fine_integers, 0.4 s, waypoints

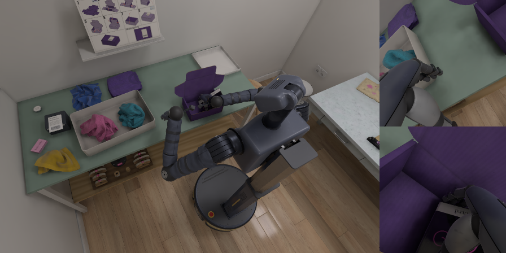R 534 -6 832, 11 -1 -99, 99 -9 11, 96, tips 15 -24 117, 21 104 124, 3 107 125, -13 107 122, -26 107 100. L 411 286 957, -17 0 -99, -99 0 17, 96, tips 15 12 123, 21 -104 125, 4 -106 126, -13 -107 122, -28 -104 102. Base. Camera -191 564 2001, 44 -29 -85, -47 -88 6
53356,-553,83198,22533,20625,1128,9600,1479,-2369,11735,2125,10372,12387,323,10745,12476,-1271,10690,12157,-2638,10745,10004,41086,28650,95659,21343,-21303,-1805,9600,1487,1195,12308,2073,-10377,12487,367,-10621,12552,-1252,-10669,12200,-2796,-10442,10189,0,0,0

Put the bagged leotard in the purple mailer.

53263,-730,81998,22700,20691,992,9516,1600,-2790,11452,2126,10801,12392,338,11223,12223,-1308,11146,11930,-2705,10933,9911,41348,28598,95499,21331,-21291,-1837,9600,1496,1209,12314,2079,-10571,12457,372,-10640,12549,-1247,-10664,12204,-2824,-10462,10180,-4,1,-4
